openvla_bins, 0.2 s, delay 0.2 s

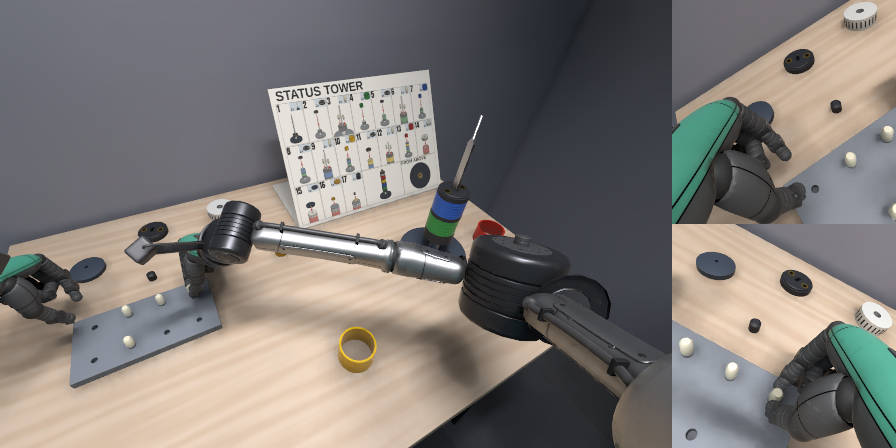R -254 108 554, -30 81 51, -54 -58 60, 2, tips 15 33 124, 16 58 126, 6 43 75, -10 40 66, -21 39 59. L -403 123 477, 23 66 71, 30 65 -70, 13, tips 15 -27 125, 15 -66 126, 6 -44 74, -10 -40 66, -21 -39 60. Base. Head -16 32. Camera 1256, 5 -74 -67

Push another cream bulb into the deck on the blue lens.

128 128 128 128 128 128 0 129 132 127 128 125 127 128 128 127 128 128 126 128 128 126 128 128 128 128 128 128 35 128 128 128 128 128 128 128 128 128 128 128 128 128 128 128 128 128 128 128 128
